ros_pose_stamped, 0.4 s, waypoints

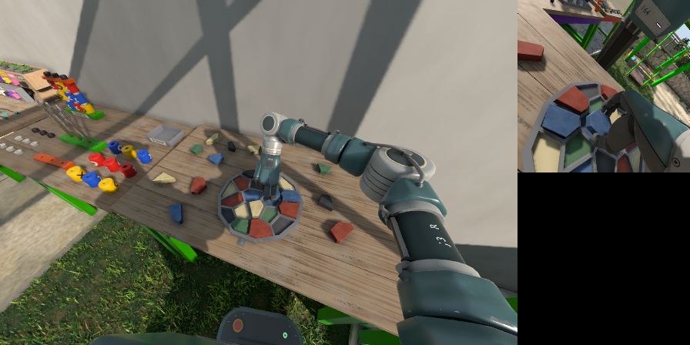R 488 22 62, 0 0 -100, -100 5 0, 40, tips 16 20 124, 24 75 125, 6 75 125, -10 43 56, -22 42 51. Base. Camera 133 11 550, 66 10 -74, 15 -99 0
pose: {position: {x: 0.4877, y: 0.0221, z: 0.0620}, orientation: {x: 0.689, y: -0.725, z: -0.002, w: 0.002}}
gripper: {position: 0.0398}
thumb: {thumb_x: 0.0157, thumb_y: 0.0200, thumb_z: 0.1243}
index: {index_x: 0.0237, index_y: 0.0745, index_z: 0.1250}
middle: {middle_x: 0.0060, middle_y: 0.0752, middle_z: 0.1251}
ring: {ring_x: -0.0100, ring_y: 0.0426, ring_z: 0.0559}
little: {little_x: -0.0219, little_y: 0.0419, little_z: 0.0510}
base: {forward: 0.0000, left: 0.0000, turn_left: 0.000}

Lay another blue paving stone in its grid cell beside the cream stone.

pose: {position: {x: 0.4843, y: 0.0233, z: 0.0570}, orientation: {x: 0.704, y: -0.710, z: -0.003, w: 0.002}}
gripper: {position: 0.0249}
thumb: {thumb_x: 0.0168, thumb_y: 0.0430, thumb_z: 0.1183}
index: {index_x: 0.0228, index_y: 0.0636, index_z: 0.1230}
middle: {middle_x: 0.0061, middle_y: 0.0648, middle_z: 0.1222}
ring: {ring_x: -0.0102, ring_y: 0.0428, ring_z: 0.0557}
little: {little_x: -0.0215, little_y: 0.0419, little_z: 0.0509}
